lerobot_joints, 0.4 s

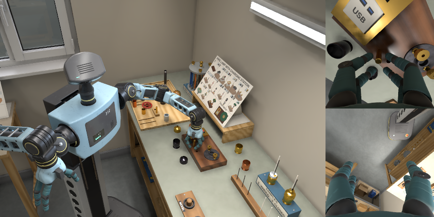R joints 37 135 -9 116 -42 102 102, 271 -389 424, 0 0 -100, 0 100 0, 112, tips 19 -66 131, 19 66 131, -19 66 131, -19 -66 131. L joints 20 63 -23 105 -114 97 33, 427 374 73, -2 0 -100, 99 15 -2, 25, tips 19 19 131, 19 -21 131, -19 -16 130, -19 16 130. Torso joints 765. Base. Camera 854 -699 1175, -41 69 -59, 86 51 0
{"right_j1.pos": 36.7, "right_j2.pos": 134.5, "right_j3.pos": -8.9, "right_j4.pos": 115.8, "right_j5.pos": -42.1, "right_j6.pos": 102.0, "right_j7.pos": 102.5, "right_grip.pos": 100, "right_thumb_x.pos": 18.6, "right_thumb_y.pos": -65.9, "right_thumb_z.pos": 131.2, "right_index_x.pos": 18.6, "right_index_y.pos": 65.7, "right_index_z.pos": 131.2, "right_middle_x.pos": -18.6, "right_middle_y.pos": 65.7, "right_middle_z.pos": 131.2, "right_ring_x.pos": -18.6, "right_ring_y.pos": -65.7, "right_ring_z.pos": 131.2, "left_j1.pos": 19.9, "left_j2.pos": 62.5, "left_j3.pos": -22.8, "left_j4.pos": 104.9, "left_j5.pos": -114.5, "left_j6.pos": 96.6, "left_j7.pos": 32.5, "left_grip.pos": 22, "left_thumb_x.pos": 18.7, "left_thumb_y.pos": 19.2, "left_thumb_z.pos": 130.8, "left_index_x.pos": 18.6, "left_index_y.pos": -21.5, "left_index_z.pos": 130.7, "left_middle_x.pos": -18.6, "left_middle_y.pos": -15.6, "left_middle_z.pos": 130.4, "left_ring_x.pos": -18.6, "left_ring_y.pos": 15.6, "left_ring_z.pos": 130.4, "t1.pos": 765.2, "forward.pos": 0.0, "left.pos": 0.0, "turn_left.pos": 0.0}

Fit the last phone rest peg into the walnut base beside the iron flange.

{"right_j1.pos": 36.8, "right_j2.pos": 134.5, "right_j3.pos": -9.0, "right_j4.pos": 115.8, "right_j5.pos": -42.1, "right_j6.pos": 102.0, "right_j7.pos": 102.5, "right_grip.pos": 100, "right_thumb_x.pos": 18.6, "right_thumb_y.pos": -65.8, "right_thumb_z.pos": 131.2, "right_index_x.pos": 18.6, "right_index_y.pos": 65.7, "right_index_z.pos": 131.2, "right_middle_x.pos": -18.6, "right_middle_y.pos": 65.7, "right_middle_z.pos": 131.2, "right_ring_x.pos": -18.6, "right_ring_y.pos": -65.7, "right_ring_z.pos": 131.2, "left_j1.pos": 20.2, "left_j2.pos": 62.9, "left_j3.pos": -22.5, "left_j4.pos": 105.3, "left_j5.pos": -113.9, "left_j6.pos": 97.2, "left_j7.pos": 32.7, "left_grip.pos": 22, "left_thumb_x.pos": 18.7, "left_thumb_y.pos": 20.3, "left_thumb_z.pos": 130.8, "left_index_x.pos": 18.6, "left_index_y.pos": -20.3, "left_index_z.pos": 130.7, "left_middle_x.pos": -18.6, "left_middle_y.pos": -20.0, "left_middle_z.pos": 131.3, "left_ring_x.pos": -18.6, "left_ring_y.pos": 19.6, "left_ring_z.pos": 131.4, "t1.pos": 765.3, "forward.pos": 0.0, "left.pos": 0.0, "turn_left.pos": 0.0}
